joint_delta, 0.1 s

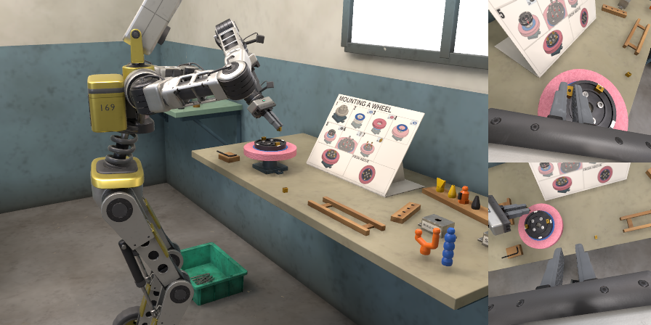R joints 105 44 -67 122 -90 99 63, 404 -126 346, 48 13 -87, 26 -97 0, 20. L joints 81 45 -88 101 -104 38 10, 551 70 163, 49 -58 -65, -76 -64 0, 10. Torso joints 415. Base. Camera -76 -1739 619, 25 92 -30, 96 -26 0

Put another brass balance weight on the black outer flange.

L466477526409727509168490 B500500500
